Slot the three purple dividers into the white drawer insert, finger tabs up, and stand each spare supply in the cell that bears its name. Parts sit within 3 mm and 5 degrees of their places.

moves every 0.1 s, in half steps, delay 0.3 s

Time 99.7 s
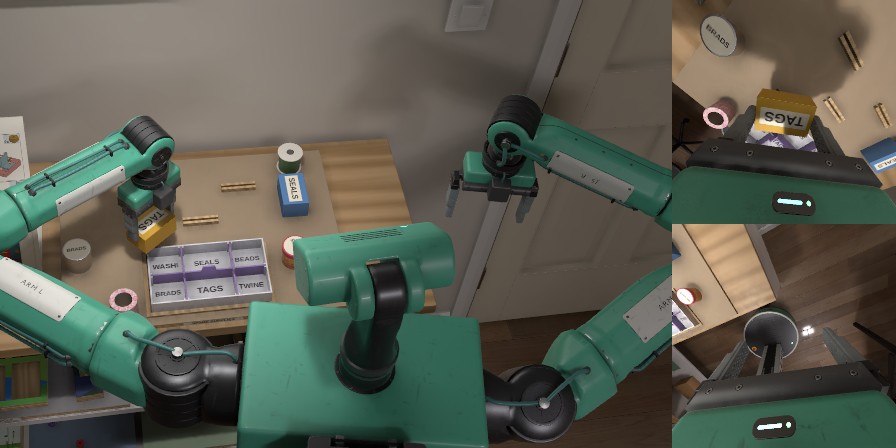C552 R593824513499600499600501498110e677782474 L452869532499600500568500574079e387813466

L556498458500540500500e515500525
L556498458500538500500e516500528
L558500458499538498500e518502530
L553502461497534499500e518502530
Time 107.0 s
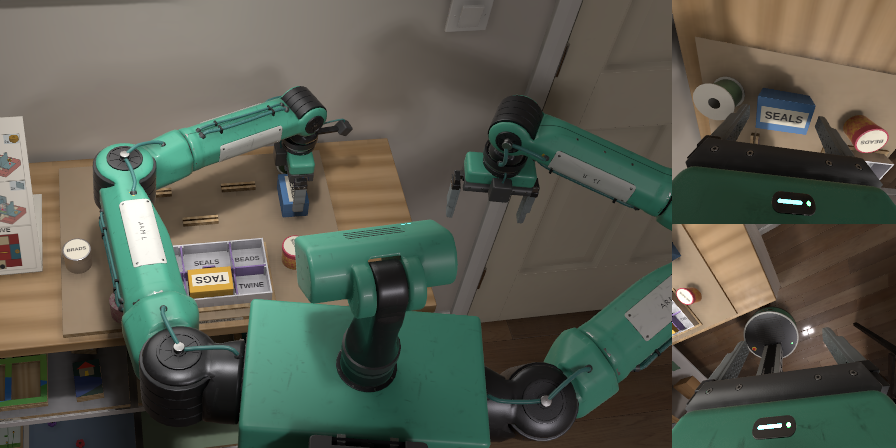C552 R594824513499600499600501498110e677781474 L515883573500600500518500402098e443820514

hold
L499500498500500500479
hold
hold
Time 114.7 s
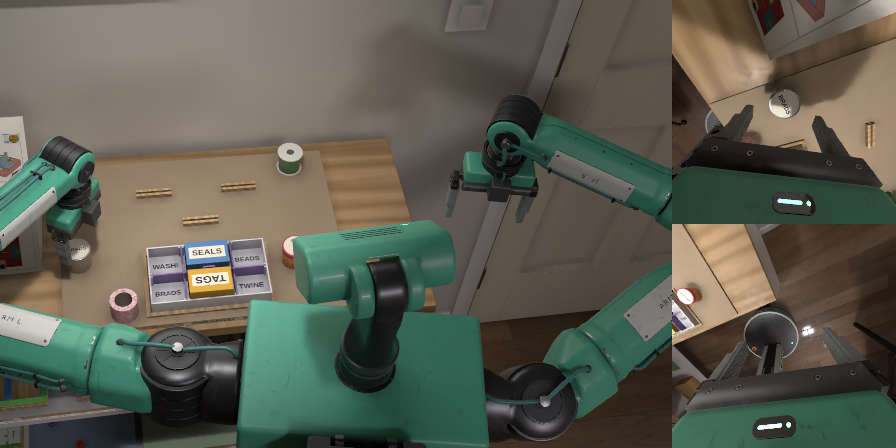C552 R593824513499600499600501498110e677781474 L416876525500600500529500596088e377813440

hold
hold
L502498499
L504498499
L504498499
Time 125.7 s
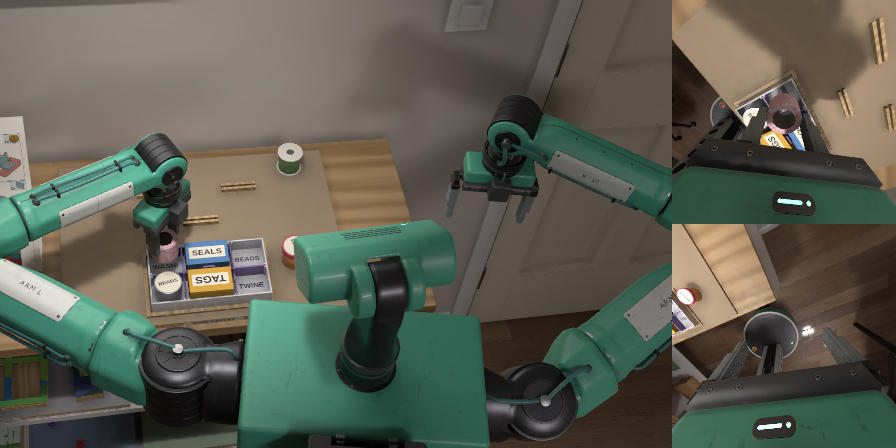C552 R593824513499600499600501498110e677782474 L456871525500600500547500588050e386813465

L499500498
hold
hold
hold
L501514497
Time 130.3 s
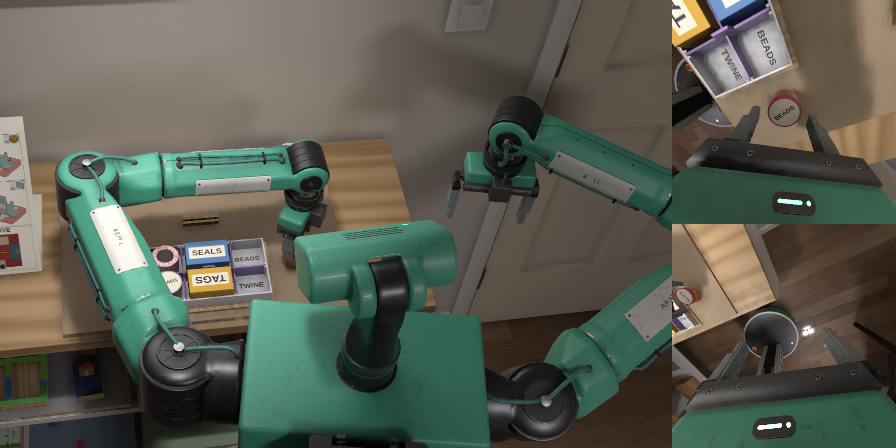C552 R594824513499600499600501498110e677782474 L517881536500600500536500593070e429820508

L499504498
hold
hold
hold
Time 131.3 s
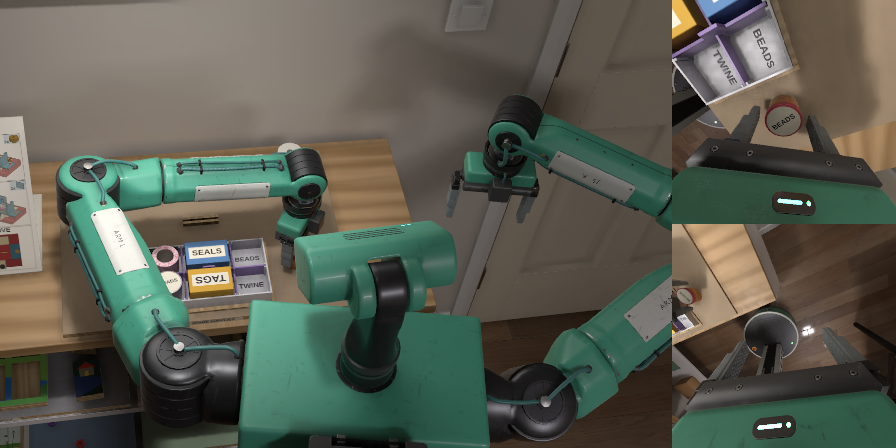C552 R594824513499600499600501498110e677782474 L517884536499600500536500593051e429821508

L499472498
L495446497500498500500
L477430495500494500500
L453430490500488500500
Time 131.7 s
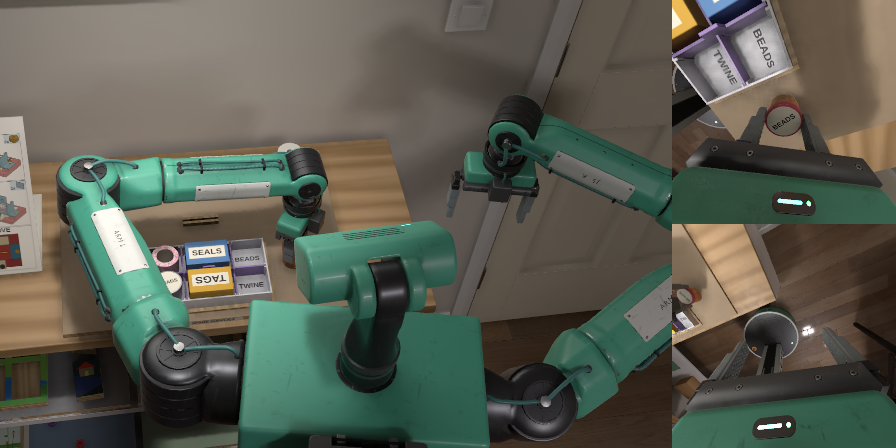C552 R594824513499600499600501498110e677782474 L517882536499600500536500593051e429820508

L426454487502482499500
L410482483500478500500e425488451
L419500485499480498500
L440506490500486500500
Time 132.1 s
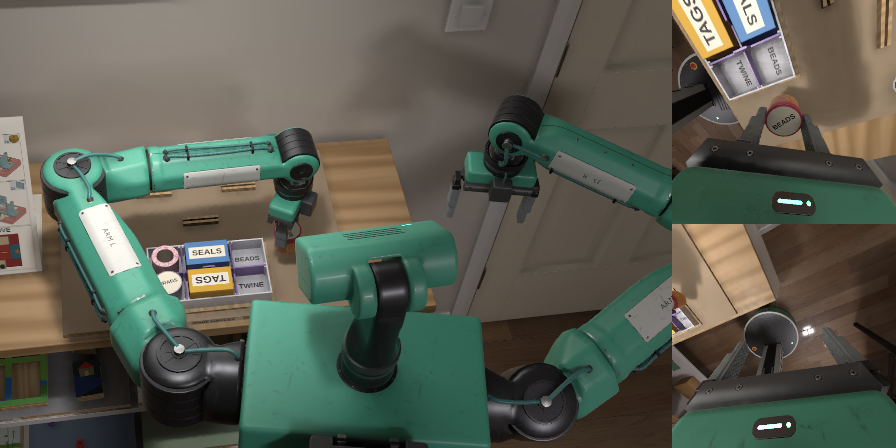C552 R594824513499600499600501498110e677782474 L508870535499600501529500596051e420814503

L468512494
L489510497500498500500
L499508498500498500500
L499504498
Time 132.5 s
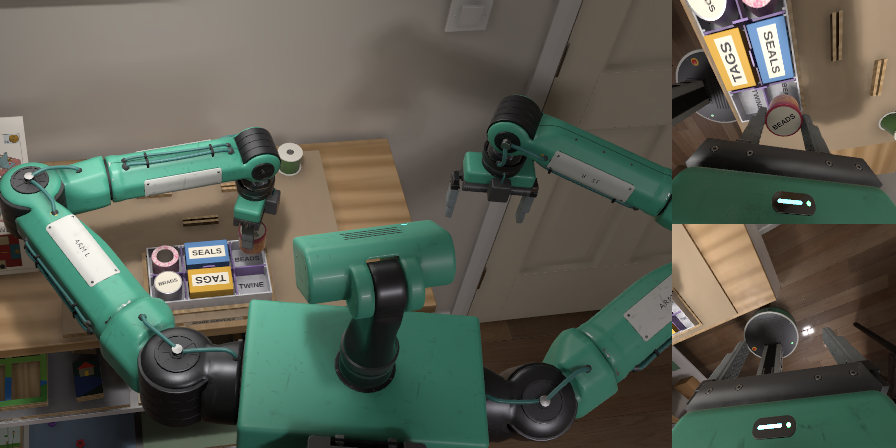C552 R593824513499600499600501498110e677782474 L495871533500600500518500598051e410814495

hold
hold
hold
L501514496
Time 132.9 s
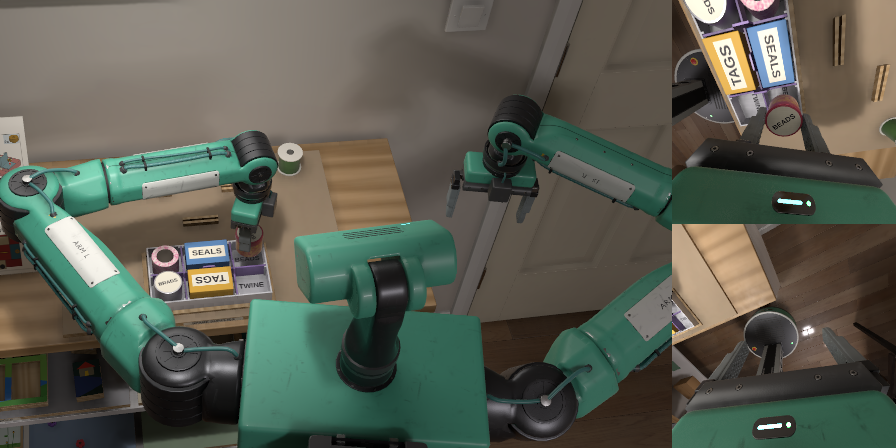C552 R594824513499600499600501498110e677782474 L494872533500600500517500599051e410815495

L501532496
L501544496
L499542498
L499534496
L499520498
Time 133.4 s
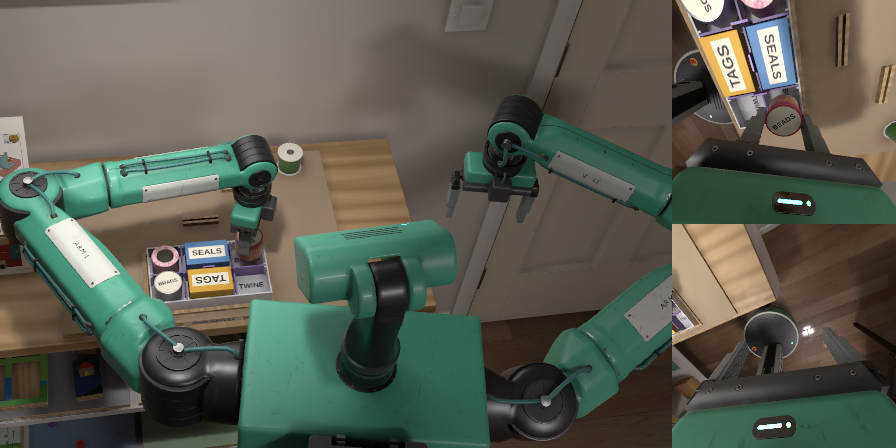C552 R594824513499600499600501498110e677782474 L495877532500600500517500599051e410818495

L499508498
L499502498
hold
hold
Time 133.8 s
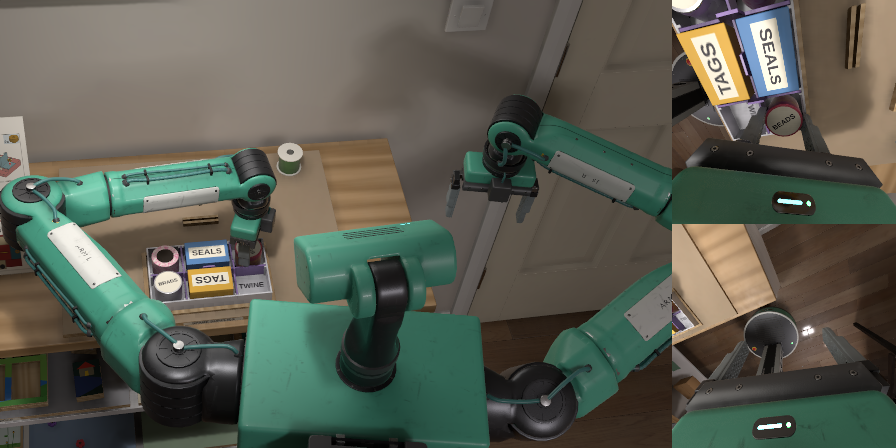C552 R593824513499600499600501498110e677782474 L495883532500600500517500598051e410821495

L499502498500500500509
hold
hold
hold
L499482498
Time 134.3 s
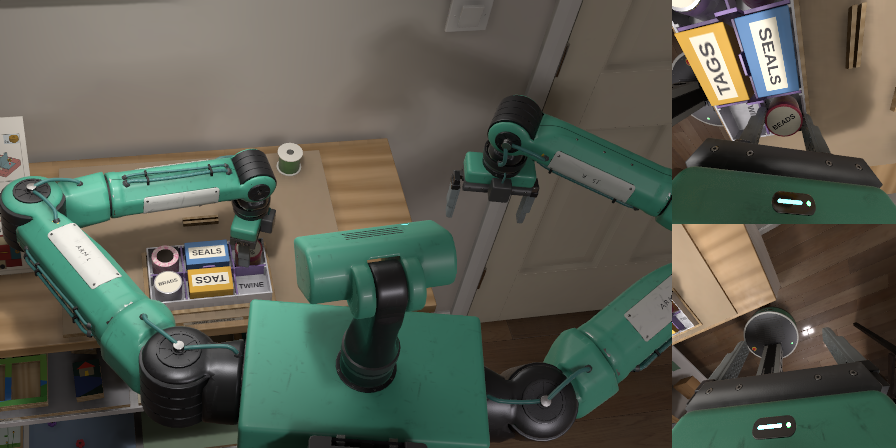C552 R594824513499600499600501498110e677782474 L495884532500600500517500598060e410821495

L499456498e501474504
L507448521500506500500
L519460557500516500500
L526476586500522500500
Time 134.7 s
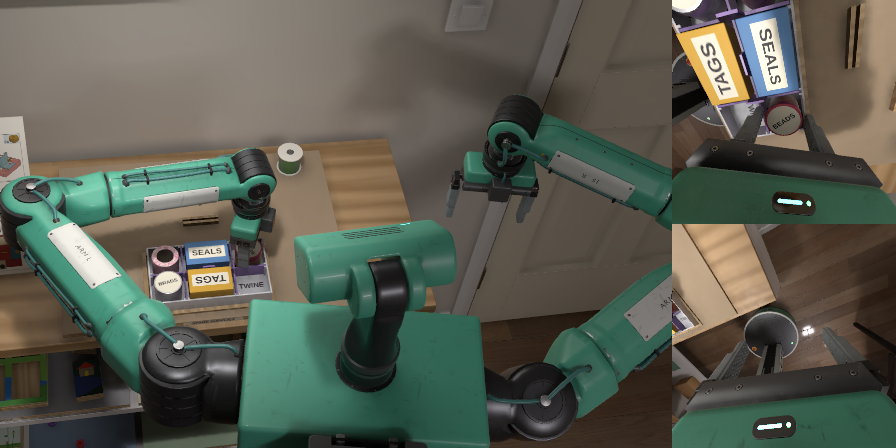C552 R593824513499600499600501498110e677782474 L494880532500600500517500598060e410819495

L528490598500524500500
L529498600500524500500e568496545
L529500600500524500500
L529498600502524499500
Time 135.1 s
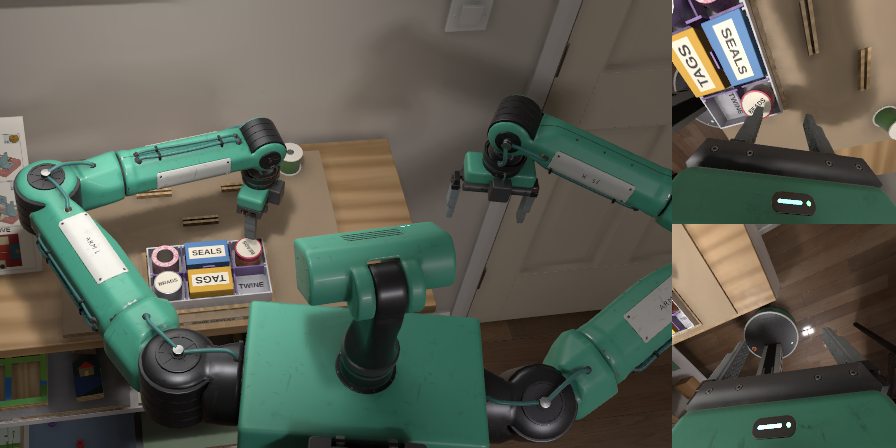C552 R594824513499600499600501498110e677782474 L499874548500600500531500595060e419816502

L529498600502526499500
L529500600502526499500
L530500602502526499500e596500536
L527502594502524499500e599496532
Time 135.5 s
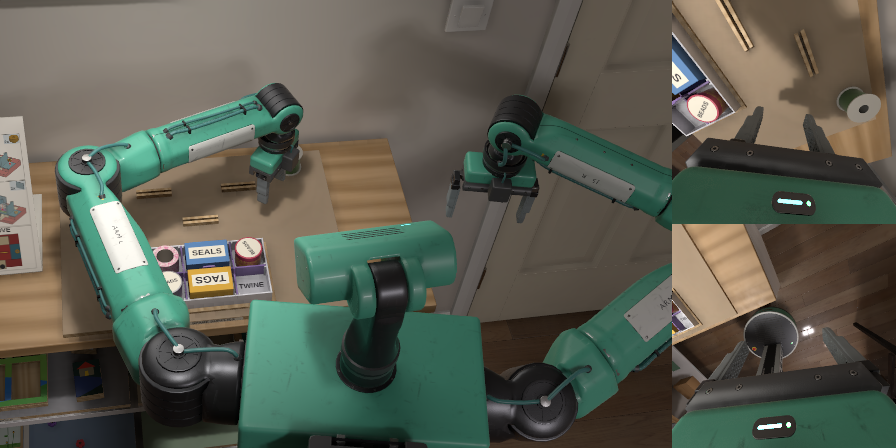C552 R594824513499600499600501498110e677782474 L505874570500600499548501588060e434816511

L523502583503520501500
L517506564503516501500
L511506539502510499500
L503510516502504499500
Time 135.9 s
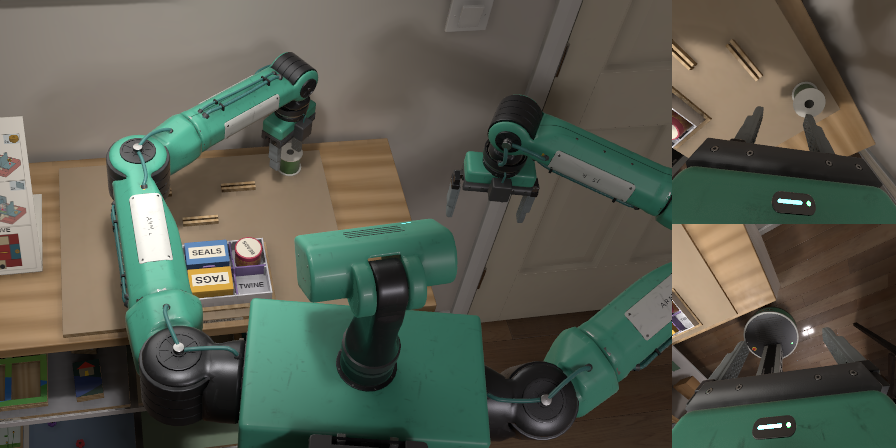C552 R594825513499600499600501498110e677782474 L511875590500600499562501578060e453816517

L499508503
L497504499
hold
hold
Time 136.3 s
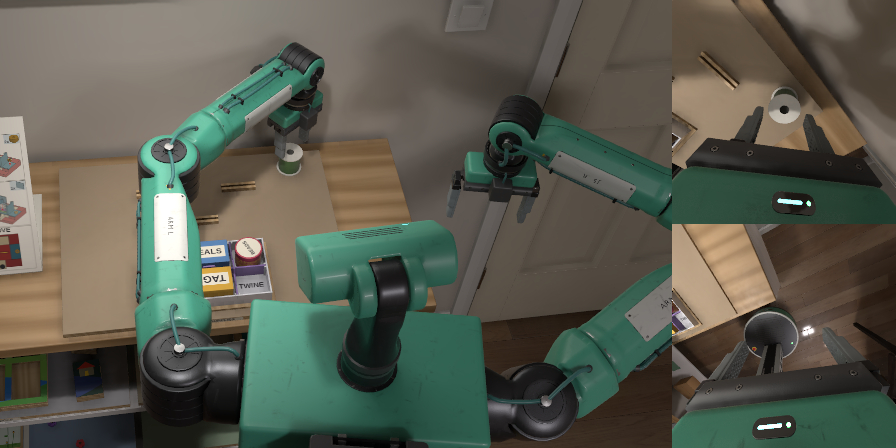C552 R594824513499600499600501498110e677782474 L513877596500600500566500575060e461817519

hold
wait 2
L496498495
hold
hold
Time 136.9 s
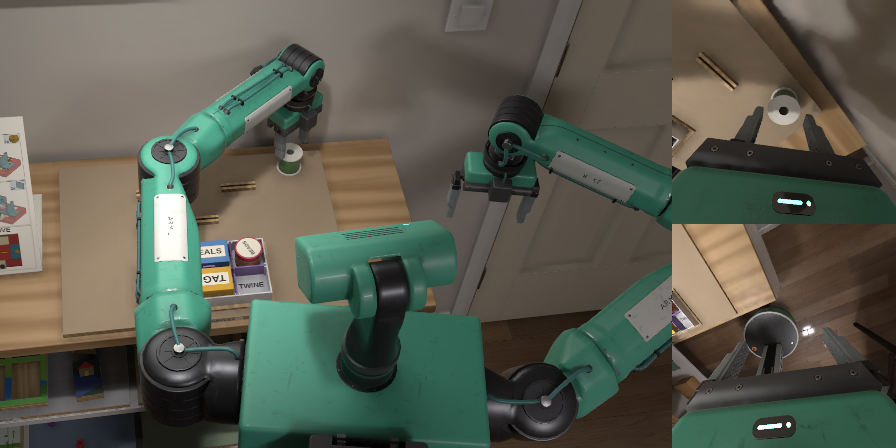C552 R594824513499600499600501498110e677782474 L513877596500600500566500575060e461817519

hold
L497510499500500500510
L496524499
L496528499
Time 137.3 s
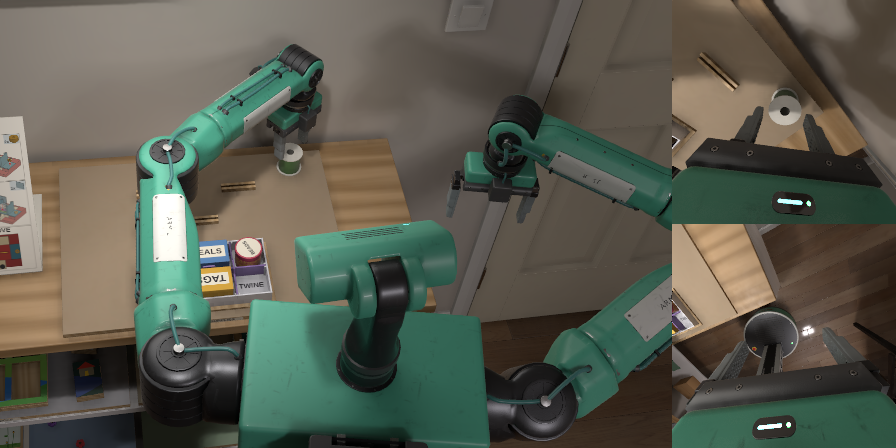C552 R594824513499600499600501498110e677782474 L512877596500600500566500576060e460817519

L496522499
L497516497502500499500
L497510497
L497504497
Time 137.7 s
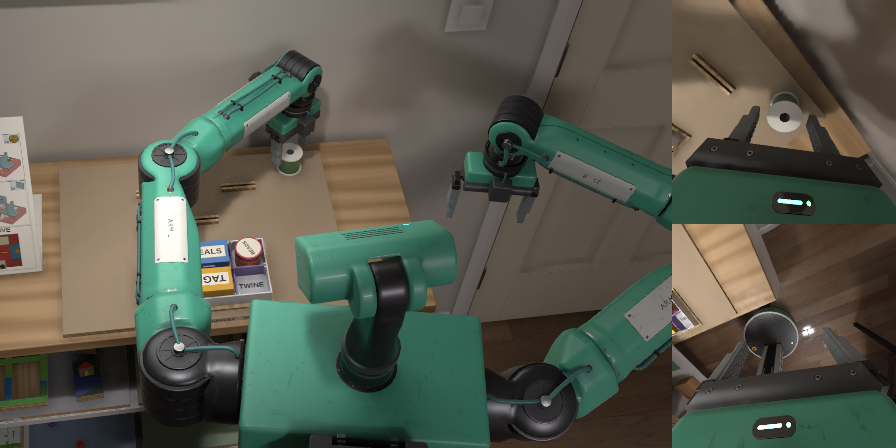C552 R594824513499600499600501498110e677782474 L512882596500600500566500575070e461820518

hold
hold
hold
L499498498500500500480
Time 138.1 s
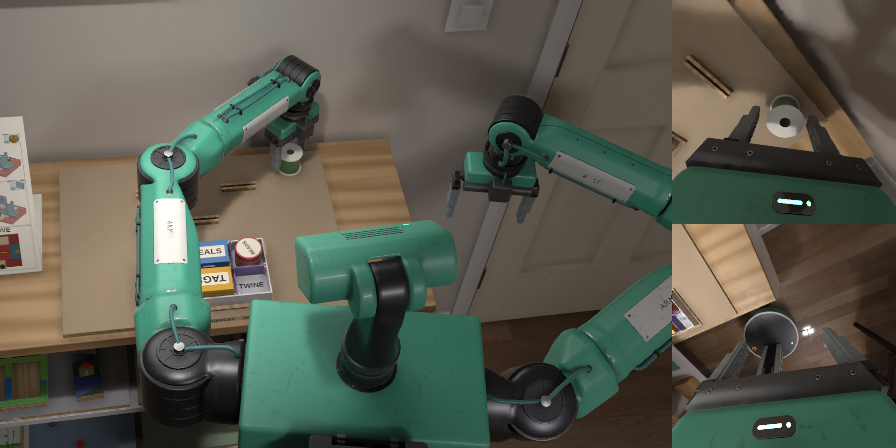C552 R594824513499600499600501498110e677782474 L512884596500600500566500575070e460821518

hold
hold
hold
L497484497500500500497
L497458497
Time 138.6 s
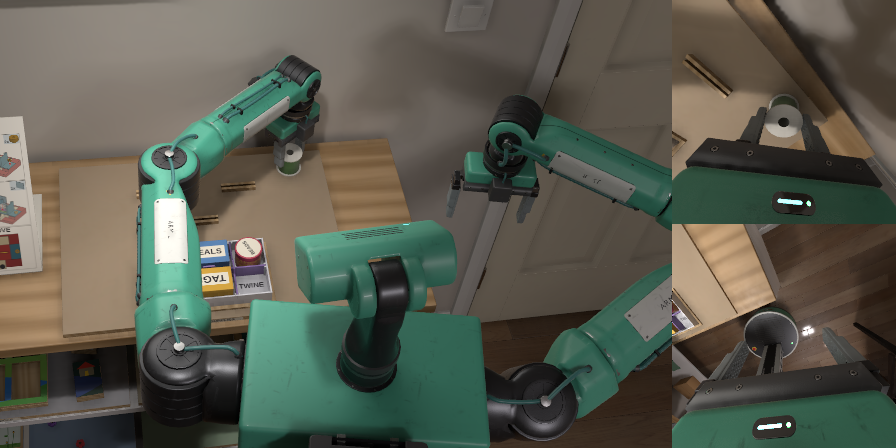C552 R594824513499600499600501498110e677782474 L512884596500600500566500575051e461821518

L497434484e485466499
L494426462500498500496e463462496
L485440435500494500508e435470488
L481468411500492500500e417486479
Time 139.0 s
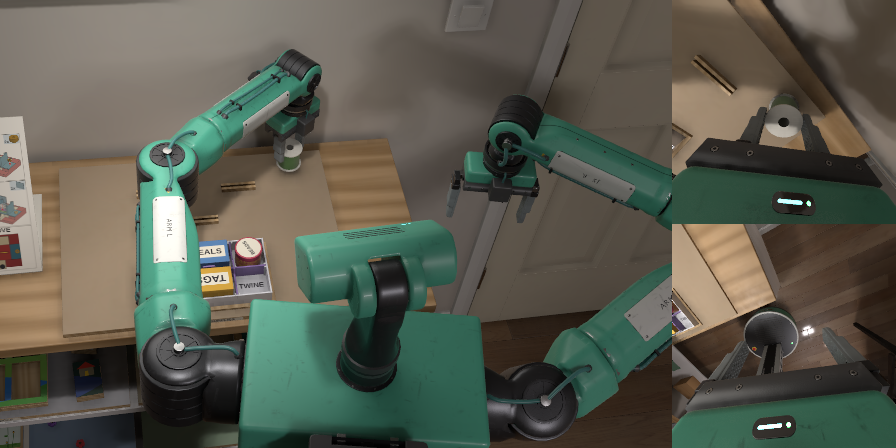C552 R594824513499600499600501498110e677782474 L512877595500600500566500575051e458817518

L478490396499492498500e411500473
L479498391497492499500e418504470
L479498391498492501500e429504471
L479502391498490501500e432504468
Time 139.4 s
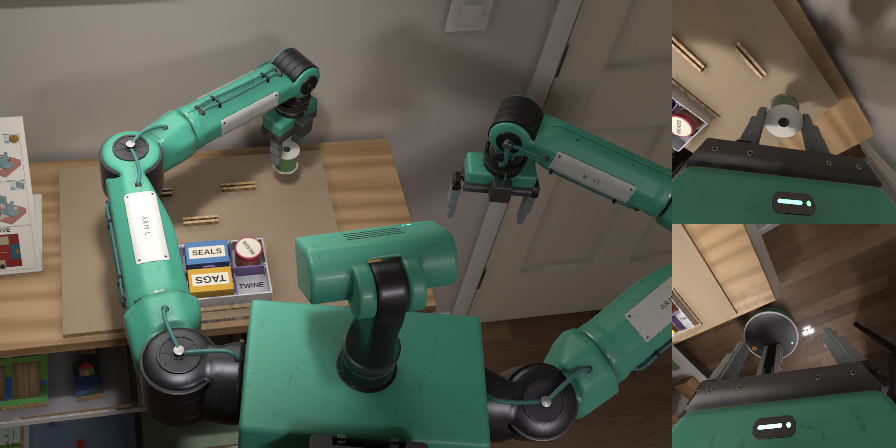C552 R594824513499600499600501498110e677782474 L509869579500600501562499579051e441813514

L479500391498490501500e436506466
L479498391497492499500e443500468
Re497504503 L479502391497492499500
L479500393498490501500
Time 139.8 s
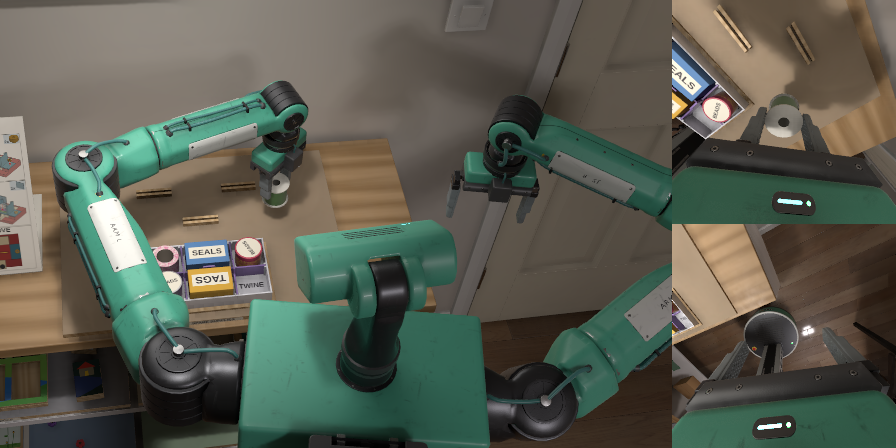C552 R594824513499600500600501498110e677781474 L505869556500600501557499582051e426813507

L481496392500490500500
L481502392498492501500
L483500404498492501500
L486504425
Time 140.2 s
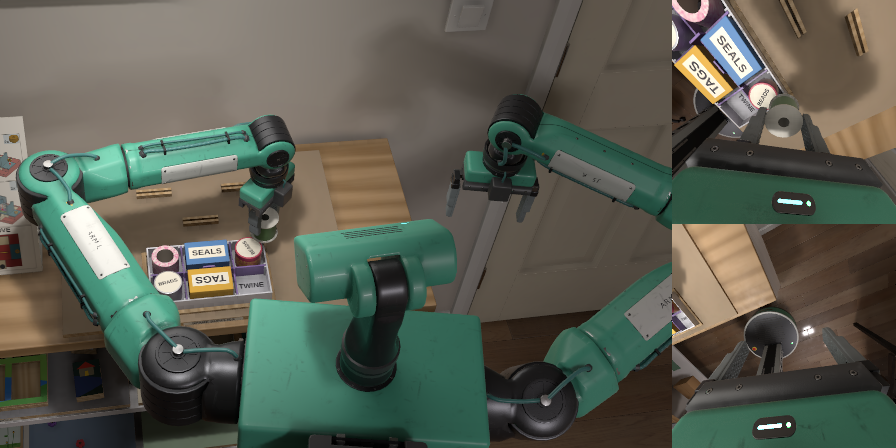C552 R594824513499600499600501498110e677781474 L500869534500600501551499586051e414812499

L490508451499496498500
L496512474
L499510490
L501508497
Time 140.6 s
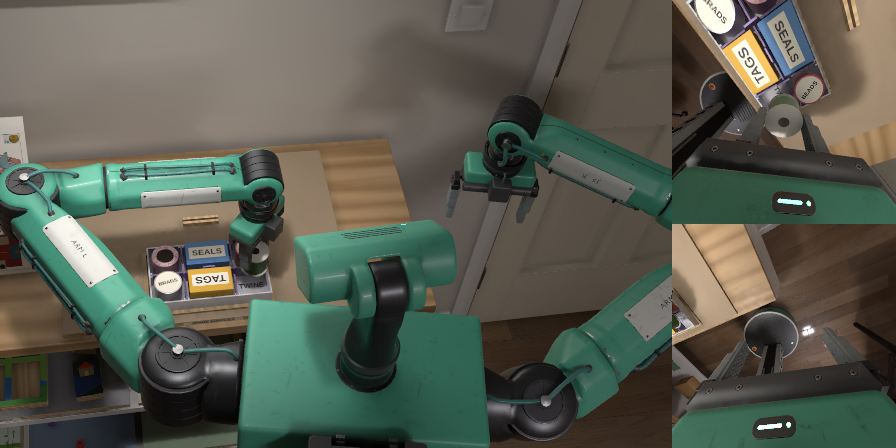C552 R594824513499600499600501498110e677782474 L498870518500600501548500588051e408814494

hold
L499500498
hold
hold
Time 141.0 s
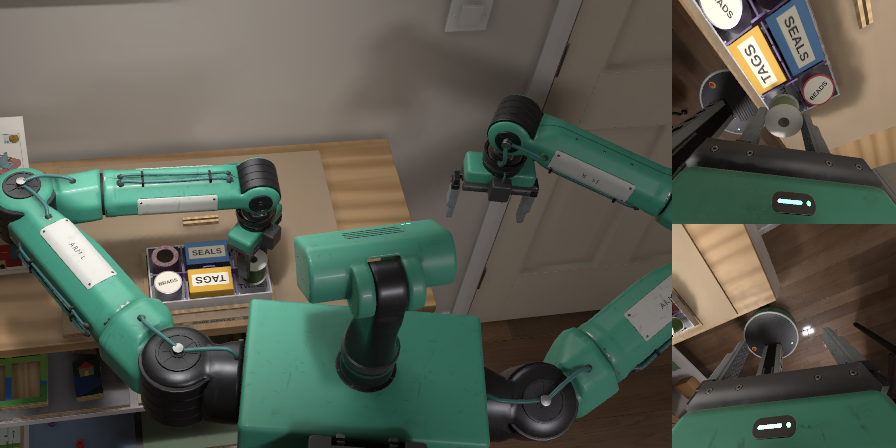C552 R594824513499600499600501498110e677782474 L497872517500600500547500588051e408815493

hold
hold
hold
L502498499
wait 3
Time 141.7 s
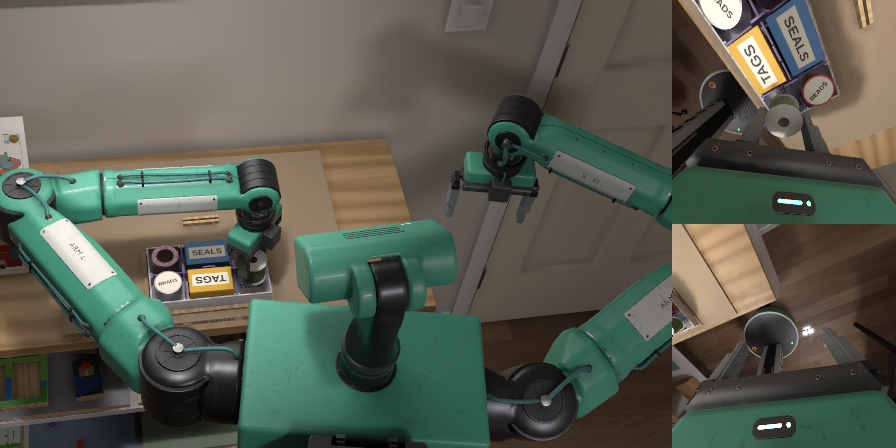C552 R594824513499600499600501498110e677782474 L497872517500600500547500588051e408815493

L501516497
L501532497
L499542498
L499542498
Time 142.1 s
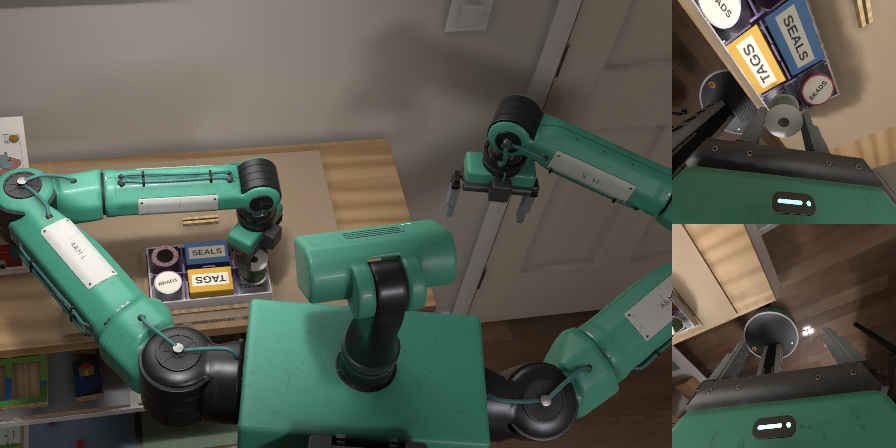C552 R594824513499600499600501498110e677782474 L498873517500600500547500588051e408816494

L499534498
L499522498
hold
hold
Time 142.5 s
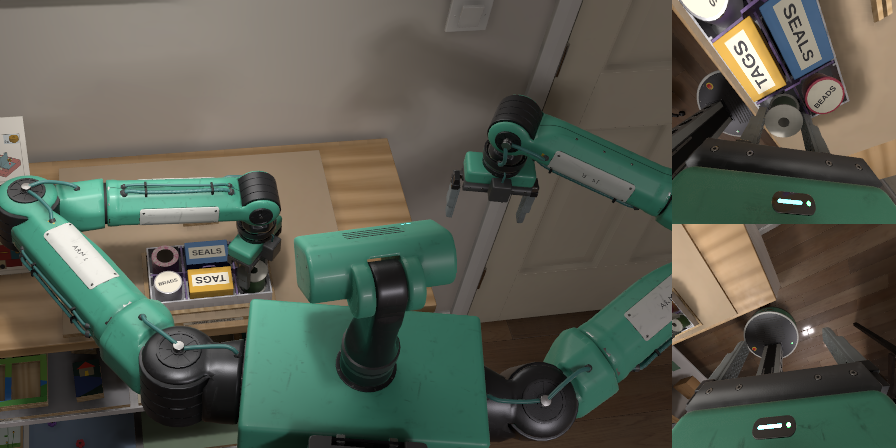C552 R594824513499600499600501498110e677782474 L498882517500600500547500588051e408820494

hold
L499498498500500500510
L499498498500500500509
hold
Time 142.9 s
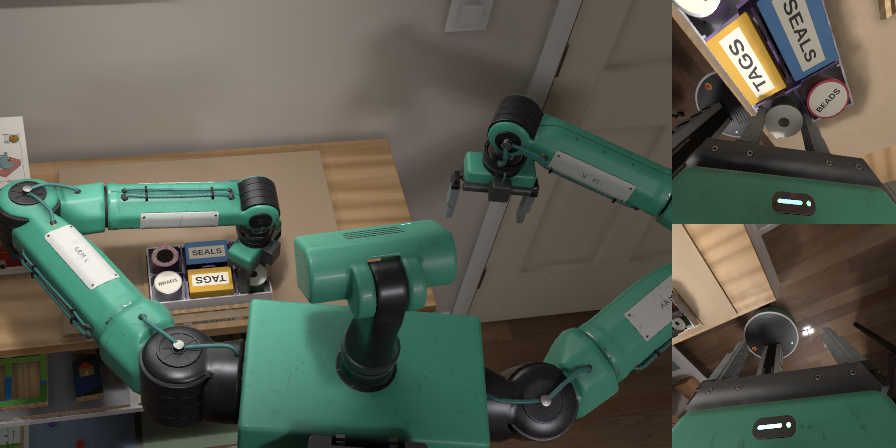C552 R594824513499600499600501498110e677782474 L498884517500600500547500588051e408821493

hold
L499486498
L499464498
L499442498e499468503
L497424499
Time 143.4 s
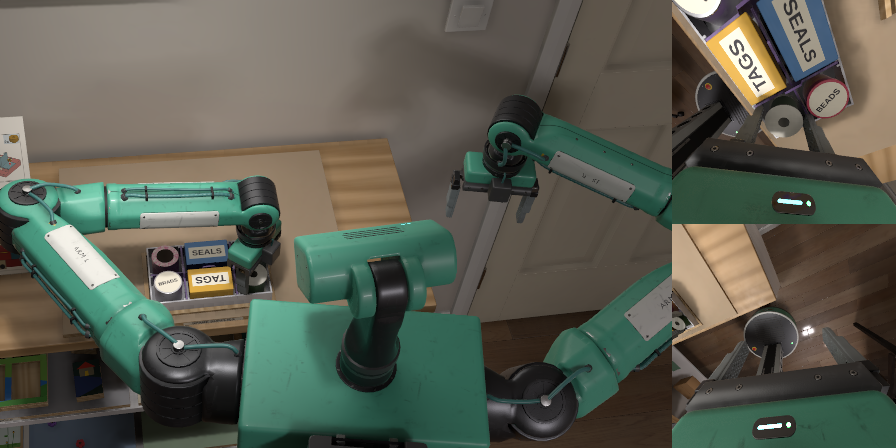C552 R594824513499600499600501498110e677782474 L498883517500600500547500588060e408820493

L482416504
L458416508
L437424513
L425430514
